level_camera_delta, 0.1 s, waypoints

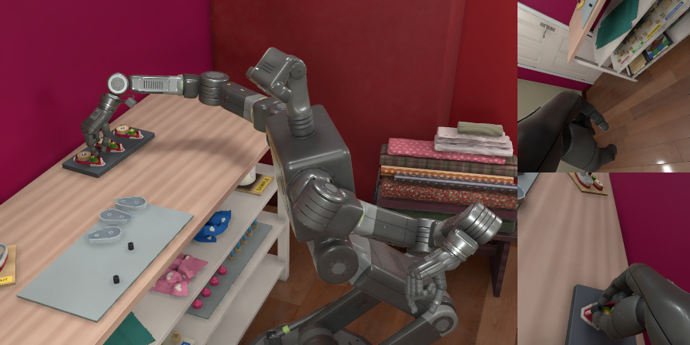R -525 1050 1932, 0 100 0, -75 0 -66, 2, tips 15 35 124, 16 59 125, 6 44 66, -10 41 59, -21 40 54. L 343 1019 1140, -4 91 -41, 100 0 -10, 12, tips 15 -27 124, 16 -65 126, 7 -44 74, -10 -40 66, -21 -39 59. Base. Camera 1941, -1 51 86, 100 1 0

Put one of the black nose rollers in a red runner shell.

R499506500499500500499t500506498i501494498m500500500r500500500l500500500 L500500500500500500499t500500500i500500500m500500499r500500500l501500499 B500500500
